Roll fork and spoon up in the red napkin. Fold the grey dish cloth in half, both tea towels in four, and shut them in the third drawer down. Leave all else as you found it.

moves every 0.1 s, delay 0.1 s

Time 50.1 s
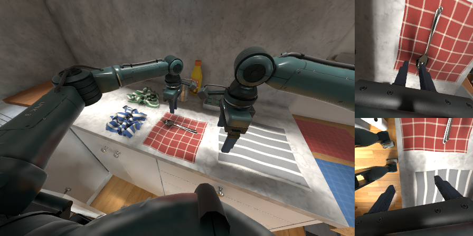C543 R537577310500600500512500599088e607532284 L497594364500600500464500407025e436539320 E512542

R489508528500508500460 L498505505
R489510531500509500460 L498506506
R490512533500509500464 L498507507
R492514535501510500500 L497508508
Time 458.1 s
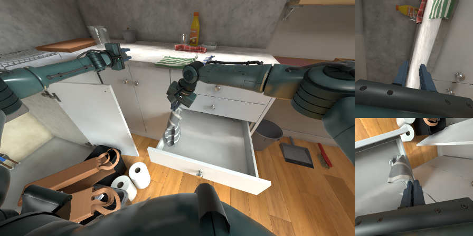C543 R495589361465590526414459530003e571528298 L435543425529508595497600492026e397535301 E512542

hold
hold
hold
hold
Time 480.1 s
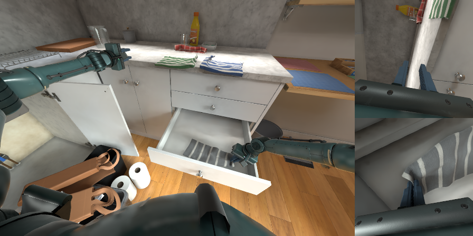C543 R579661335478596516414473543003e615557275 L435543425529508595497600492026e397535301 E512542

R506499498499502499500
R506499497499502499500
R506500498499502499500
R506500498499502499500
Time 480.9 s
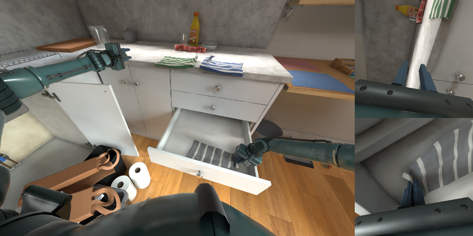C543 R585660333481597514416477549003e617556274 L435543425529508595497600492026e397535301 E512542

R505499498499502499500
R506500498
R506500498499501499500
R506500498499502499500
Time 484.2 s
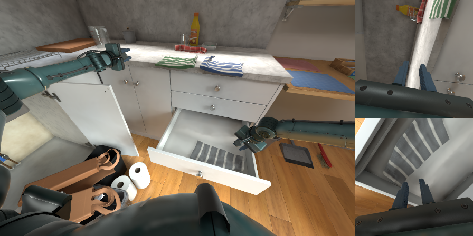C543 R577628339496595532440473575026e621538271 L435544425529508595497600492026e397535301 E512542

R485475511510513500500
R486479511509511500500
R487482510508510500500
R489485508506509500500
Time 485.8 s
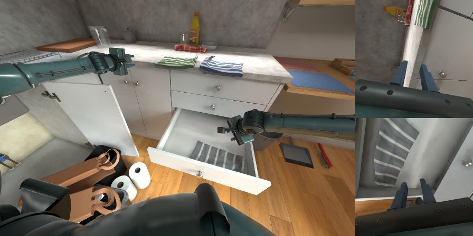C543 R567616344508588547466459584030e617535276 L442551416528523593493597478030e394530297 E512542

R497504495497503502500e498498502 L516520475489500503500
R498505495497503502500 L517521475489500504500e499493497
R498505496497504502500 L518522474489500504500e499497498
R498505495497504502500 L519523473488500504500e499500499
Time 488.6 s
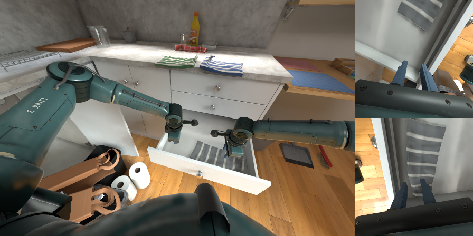C543 R560630327503599515508485599030e614543279 L502626342503598519488519403030e434535319 E512542

L509513491496499501500
R500500499499501500500
hold
L500500500
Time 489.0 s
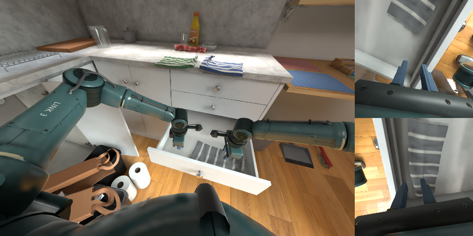C543 R559631326502599513511487599030e614544279 L505631339502599514489514402030e439539320 E512542

B501500499
B509498491
B524495477
B539491463
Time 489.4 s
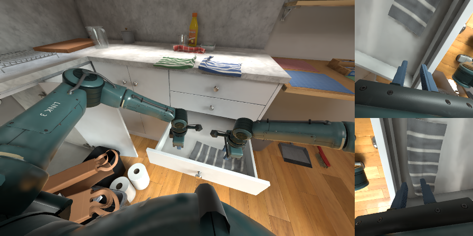C542 R559631327502599513511486599030e613544280 L505631339502599514489514402030e438540319 E512542

B548488454
B550487452
R500501500 B544489458
B531493470
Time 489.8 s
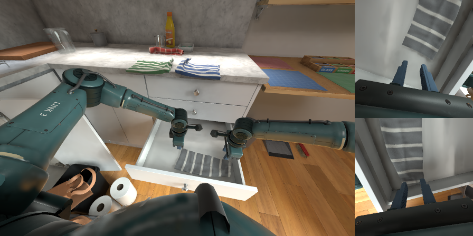C543 R559631326502599513511487599030e613544279 L505631338502599514489514402030e439539320 E512542

B514497486
hold
hold
hold
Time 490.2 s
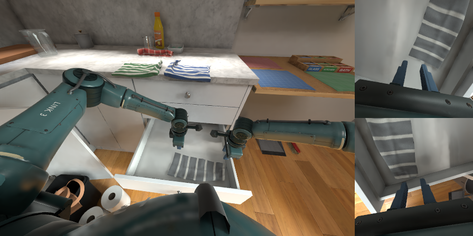C543 R559631327502599513511487599030e614544279 L505631339502599514489514402030e439539321 E512542

hold
hold
R497505501499500500500 L501506500499500500500
R493511503 L501512501498500500500
R490516504498500501500 L502517501497500501500
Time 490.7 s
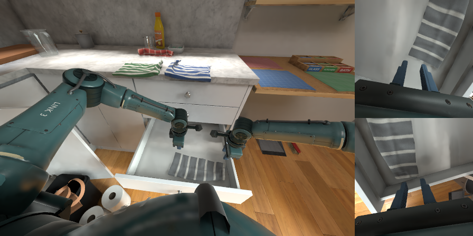C543 R559632327502599513511487599030e613544280 L505632339502599514489514402030e439540320 E512542

R488518505497500501500 L502519501497500501500
R487522505496500501500 L503524501497500501500
R487527505496500500500 L502528502496500500500
R489530505496500500500 L502531501495500500500
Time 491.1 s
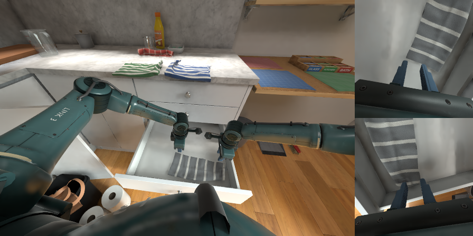C543 R554639328501600508511492599030e607550284 L506640339501600509489509401030e442546320 E512542

R491532504496500501500 L502532501495500501500e513521497
R494532503497500501500 L502531500496500501500
R496530502497500501500 L501529500
R498526501 L500526500499500500500
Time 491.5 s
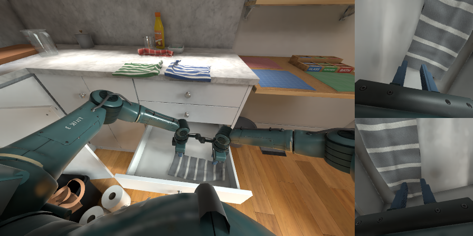C543 R550653330500600503511497599030e599559287 L507653340500600502489502401030e447556319 E512542

R499523501e490511502 L500522500499500500500
R500519500500500500500 L500517500
R500514500 L500514500
R500508500 L500507501
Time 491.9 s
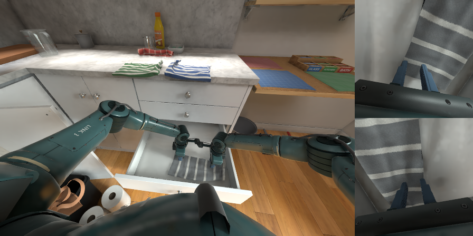C543 R549663330500600501511499599030e595565288 L507663339500600500489500401030e450563317 E512542

hold
L500500500
L500500500
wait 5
R500501500
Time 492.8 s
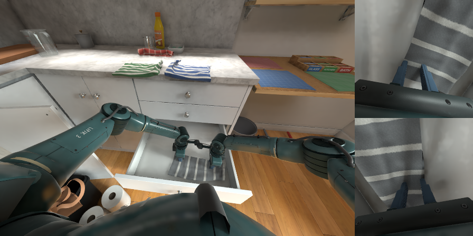C543 R549665330500600501511499599030e594566288 L507665339500600500489500401030e451565317 E512542

R500502500 L499502500
R499503500 L499503500
R499503500 L500504500
R500504500 L500504500
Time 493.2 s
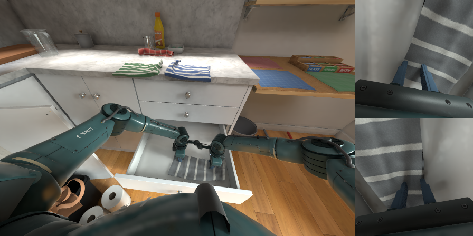C543 R549666330500600501511499599030e594567288 L507666340500600500489501401030e451565317 E512542

R500504500499500500500 L500505500
hold
L500504499
R500504499
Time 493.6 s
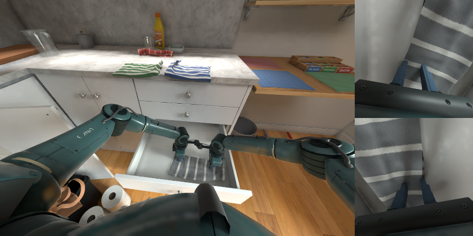C543 R549666331500600500511500599030e593567288 L507666340500600500489500401030e451565317 E512542

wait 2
R500504499500500500495 L500504500500500500495
hold
R500503499 L500503499500500500495
R501503499499500500495 L499503499500500500495
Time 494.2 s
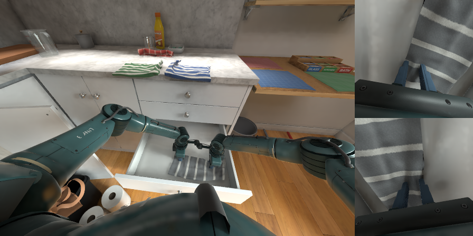C543 R549666331500600501511499599025e593567288 L507666340500600500489500401023e451565317 E512542

L499504499500500500495
R500504499500500500495 L499504500500500500495
L499504499499500501495
R501504498499500500495 L499504499499500501495
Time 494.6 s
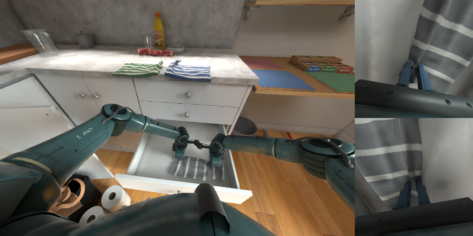C543 R549666331500600501511499599015e593567288 L507666340501600500489501401014e451565317 E512542

L499504499500500500496
R501503499499500500497 L499504499500500500497
L499504499500500500497
R501504499500500500497
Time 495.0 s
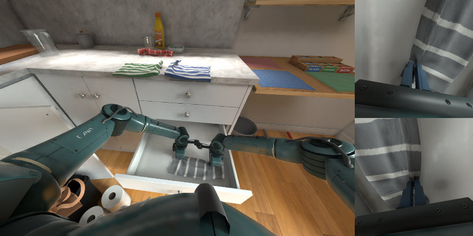C543 R549666331500600500511500599006e593567288 L507666340500600500489500401006e451565317 E512542

L499504499500500501497
hold
hold
L499504500499500500500
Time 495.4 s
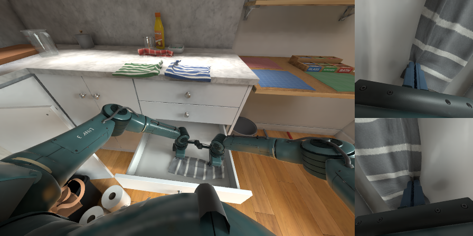C543 R549666331499600501510499599003e593567288 L507666340500600501489501401002e451565317 E512542

R501504499499500499505
hold
L499504499
R501503499
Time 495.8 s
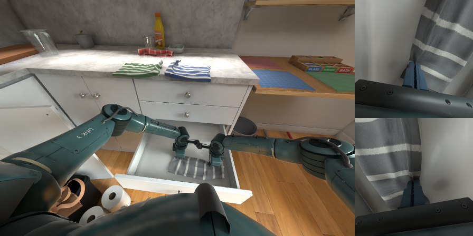C543 R549666331500600500510500599003e593567288 L507666340500600500489500401002e451565317 E512542

hold
R501504499
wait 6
R501500498 L499500498
R501495497500501500500 L499496496
R501488496 L498489495
R500483495 L498483494
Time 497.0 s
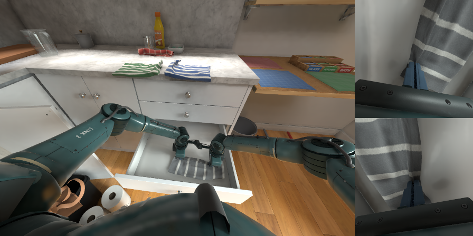C543 R549664330500600500511500599003e595565287 L507664338500600500489500401002e450563317 E512542

R500481495 L498481493
R499481495 L498482493
R500485496 L499485495
R500490497 L499490497
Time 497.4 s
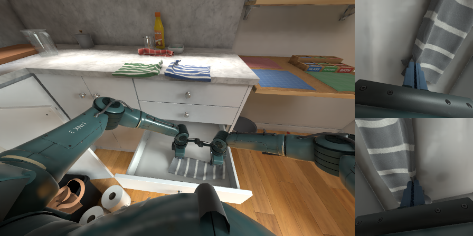C543 R548657328500600500511499599003e598561287 L506657336500600500489500401002e447559319 E512542

R500495498 L499495498
hold
hold
hold
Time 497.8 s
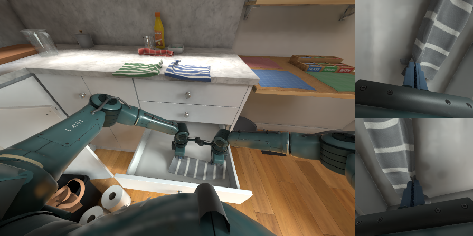C543 R548654327500600500511500599003e599560287 L506654335500600500489500401002e445558319 E512542

hold
R500497498 L499497496
R499492495 L499492493
R498487492 L498487490e495488502
R497484491499499500500 L498485488e497486503
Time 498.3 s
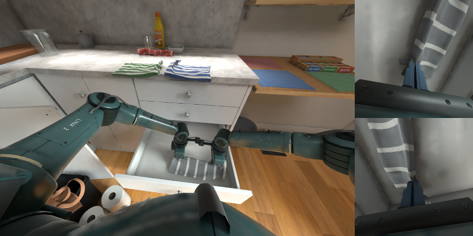C543 R548652326500600500511500599003e600559287 L506652333500600500489500401002e444556319 E512542

R498486492e505489499 L498486489e497488503
R499490494e504491499 L499490492e496493501
R499494496e503494499 L500494496
L500498498
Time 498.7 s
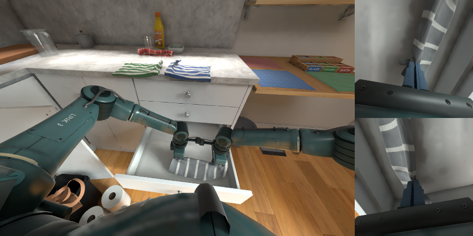C543 R548647323500600500511500599003e602555286 L505647329500600500489500401002e442551320 E512542

hold
L500500500
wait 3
R499497497 L500497497
R498493494 L499493493
R498489491 L498489490
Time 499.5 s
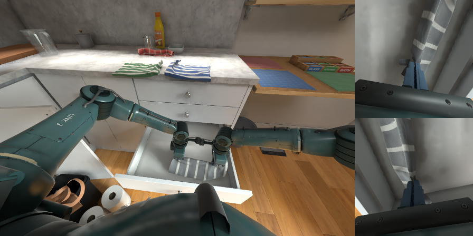C543 R547646322500600499510501599003e603554286 L505646328500600500489500401002e442551320 E512542

R498486489 L497486487500499500500
R497483486500500501500 L497483484
R496481485 L497481482
R496482485 L497482483
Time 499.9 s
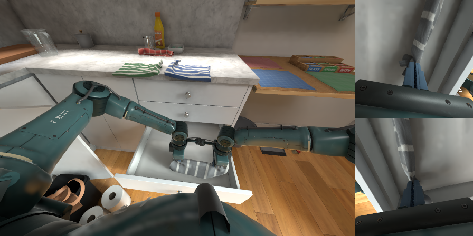C543 R546640317500600500510500599003e606551285 L504640323500600500490500401002e439547320 E512542

R497484488 L497484485
R498488490500501500500 L497488488
R498491493 L498492492
R499496496 L499496496
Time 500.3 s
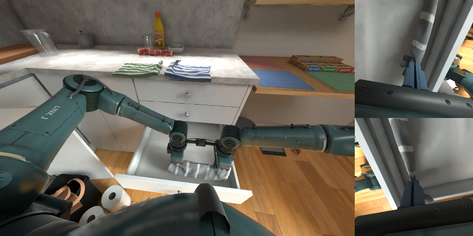C543 R545633312499600500511500599003e609547283 L503633317500600500490500401002e436543320 E512542

hold
hold
R500500500
hold
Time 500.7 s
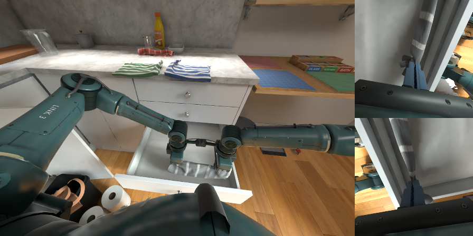C543 R545632311499600500511500599003e609547283 L503632316500600500490500401002e436542320 E512542

hold
hold
hold
hold
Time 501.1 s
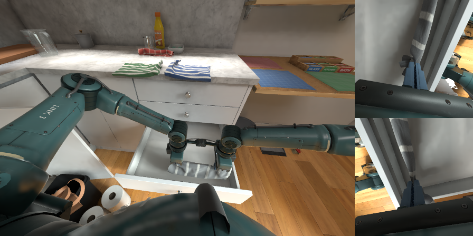C543 R545632311499600500511500599003e609547283 L503632316500600500490500401002e436542320 E512542

R497502493 L498502493
R495504486e499499501 L496504486e500499500
R495505485500499499500 L495505485
R495505489 L495505488
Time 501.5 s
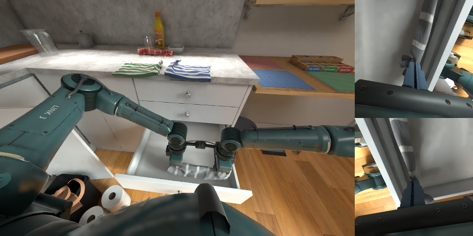C543 R544633308499600500511500599003e609547283 L502633313500600500490500401002e436542320 E512542

R495506492 L494506492
R495507495 L494507495
R495508500501500500500 L495507501501501500500
R495509506502500500500 L495508506502501499500
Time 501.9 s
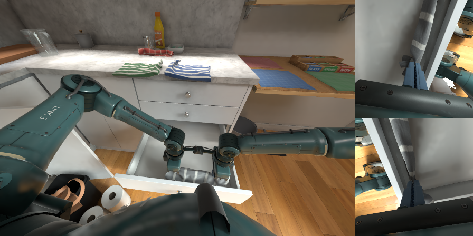C543 R542635304500600500511500599003e607548284 L500636309500600500490500401002e435544320 E512542

R495509510503500500500 L495509511503500499500
R497509514505500499500 L496510513504500500500
R500509516507500499500 L499509515506500500500
R501508517508500499500 L501508517508500499500
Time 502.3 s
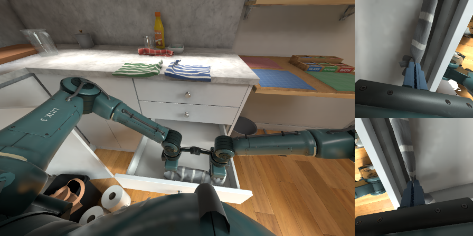C543 R540639308501600505511495599003e605551286 L498639313500600504489504401002e434545319 E512542

R502507517509500499500 L502507518510500498500
R502507518509500499500 L502507519510500498500
R503507519509500499500 L502507519509500499500
R503508519509500499500 L502508518509500499500e508502501
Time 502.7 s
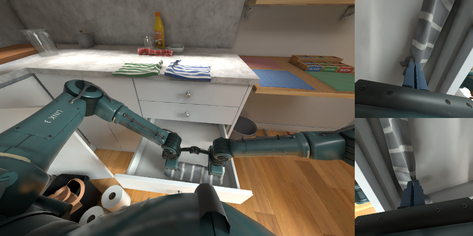C543 R541643317502598519511481598003e603553286 L498643321502598519489519402002e435548319 E512542

R503509518509500499500 L503509517509500499500e507503501
R503509517509500498500 L503509518509500499500e505507500
R502509517509500498500 L502509517509500499500e503510499
R502510516509500499500 L502509516509500499500e498517497
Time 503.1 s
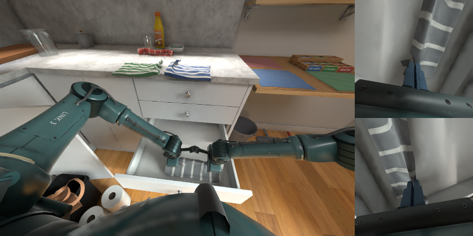C543 R542646323503595530510470595003e602556286 L499646328503595530490530405002e437549320 E512542

R502510515508500499500 L502510515508500499500e496520496
R502510515508500499500 L501510515508500499500e499516497
R502510514508500499500 L501510514507500499500e502512498
R502510513507500499500 L502510513507501499500
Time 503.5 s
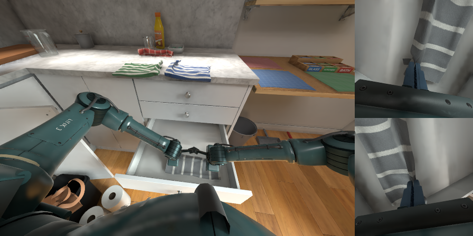C543 R542651330505591541510459591003e600560286 L500651335504591541490541409002e437556318 E512542

R502510512507500499500 L502510512507501499500
R502510511507500499500 L502510511507500499500
R502510510506500499500 L501510510506500499500
R501510509505500499500 L501510509505500499500
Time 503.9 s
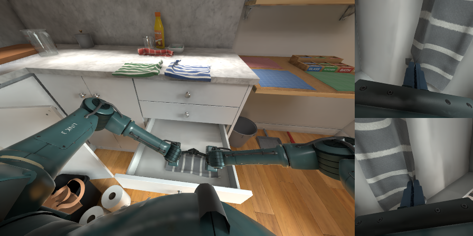C543 R543656336506586551509448585003e598566286 L501656340506586551491551415002e439562317 E512542

R501510507505500500500 L501510507505500499500
R501511506505500500500e495507500 L501511505505500500500e501514495
R501512504e494507500 L500512503e499516494
R500511502 L499511502e498514494
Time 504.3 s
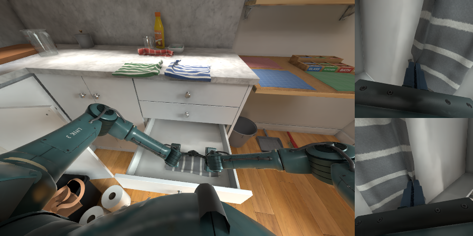C543 R543660339506582556509443582003e596568285 L501660343506582556491557418002e439566316 E512542

R500506501 L500506501
L500502501
hold
hold
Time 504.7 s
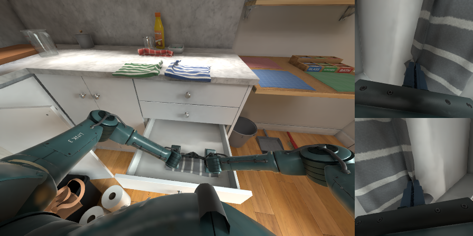C543 R543663339506582557509443581003e595571285 L501663344506582557491557418002e439570314 E512542

hold
R501500500
R501500500500500499529 L500500500500500500530
hold
R500499502500500500500 L500499502
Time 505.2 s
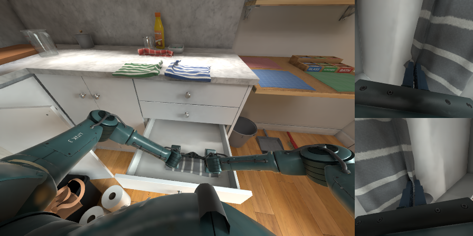C543 R543663339507582557508443582011e595571285 L501663344506582557491557418009e439570315 E512542

R500497503 L501497503
R500497503 L501497503
R501498502 L500498502
R501498503 L500498503
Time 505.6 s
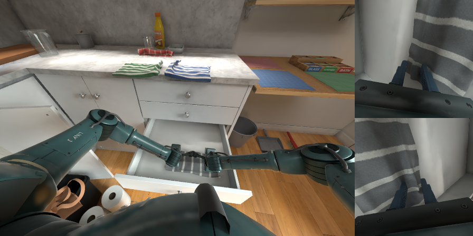C543 R543662340506582557509443582032e595570286 L501662345506582557491557418032e439569315 E512542

hold
hold
hold
R499494499 L500494499
R498487498 L500488498501500499500
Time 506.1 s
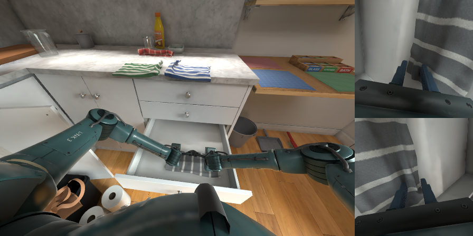C543 R544662341506582557508443582032e595570286 L501662345506582557491557418032e439569315 E512542

R498480498 L499481498
R498477498501501500500 L498477498
R497470500502501500500 L498470499502499500500
R496465502503500500500e506481503 L497465501504499500500e491479505
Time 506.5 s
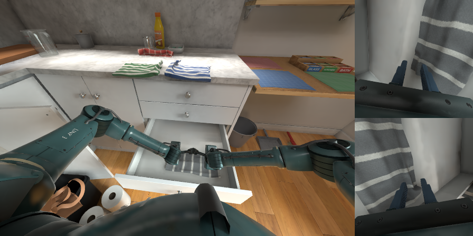C543 R543654340506582557509442581032e597566286 L501654345507582557491558419032e436565316 E512542

R495463503505500499500e504480504 L495463503505500499500e491477505
R494464503506500499500e503483503 L494464504505500499500e487479503
R494467504505500499500e502485503 L494467504505500500500
R495472505504500499500 L495472504504500500500
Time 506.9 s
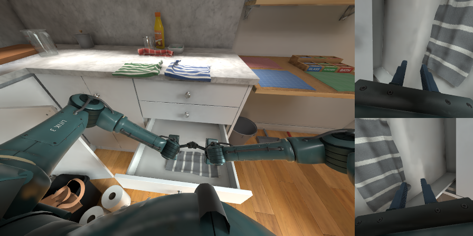C543 R541639341507578563509437577032e600558287 L499639345507578563492563423032e431556317 E512542

R496479505503500500500 L495479504503500500500
R497485504503500500500 L496485504502500500500
R498493502 L498492502
L499498501501500500500
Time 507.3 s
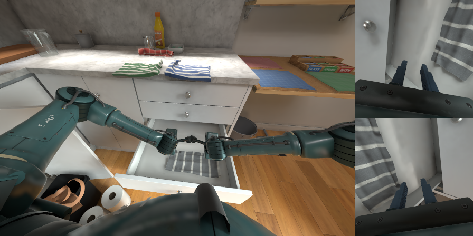C543 R539629343507574566508433574032e600553288 L497629347507574566492567426032e427551317 E512542

hold
hold
R500490502504500499510 L499491502504500499510
R500480503508500499500 L498481504508500499500
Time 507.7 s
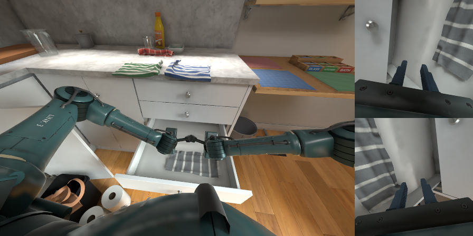C543 R539628343508574567508433574032e600553288 L497628347507574567492567427032e427551317 E512542

R500474504510500499500 L497474505510500499500
R501474506511500498500e502491500 L497473506511500498500e496490500
R501471507512500498500e500491501 L496471508512500498500
R500468508514500498500e501490501 L496468509514500498500
